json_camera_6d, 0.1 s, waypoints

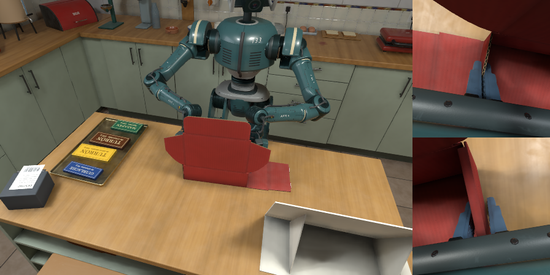R -74 104 1068, -9 96 25, -98 -12 13, 20. L 162 120 1009, -8 95 30, -98 -13 16, 2. Base. Camera 778, 0 -78 -63
{"right": {"position": [-0.074, 0.104, 1.068], "rotation": [-0.154, 0.233, -0.960, -0.984, -0.125, 0.128], "gripper": 0.020}, "left": {"position": [0.162, 0.120, 1.009], "rotation": [-0.192, 0.278, -0.941, -0.978, -0.135, 0.160], "gripper": 0.002}, "base": [0.000, 0.000, 0.000]}

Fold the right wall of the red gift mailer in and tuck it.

{"right": {"position": [-0.074, 0.105, 1.068], "rotation": [-0.159, 0.237, -0.959, -0.983, -0.126, 0.132], "gripper": 0.020}, "left": {"position": [0.161, 0.124, 1.012], "rotation": [-0.199, 0.284, -0.938, -0.976, -0.139, 0.165], "gripper": 0.000}, "base": [0.000, 0.000, 0.000]}
